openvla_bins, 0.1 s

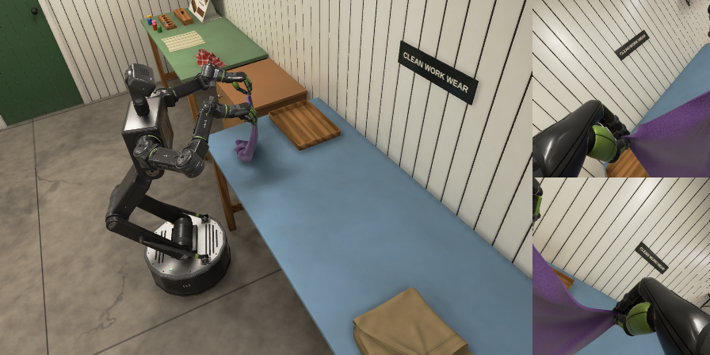R -61 -261 1878, 56 52 64, 78 -58 -22, 0, tips 15 40 124, 22 50 125, 3 49 125, -13 47 122, -28 49 110. L -86 -428 2064, 57 61 55, -82 41 40, 0, tips 16 -36 124, 21 -49 125, 6 -46 125, -13 -47 122, -28 -49 109. Base. Camera 1419, -9 -74 -67

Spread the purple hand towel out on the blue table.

128 128 128 128 128 128 0 128 128 128 128 128 128 128 128 128 128 128 128 128 128 128 128 128 128 128 128 128 0 128 128 128 128 128 128 128 128 128 128 128 128 128 128 128 128 128 128
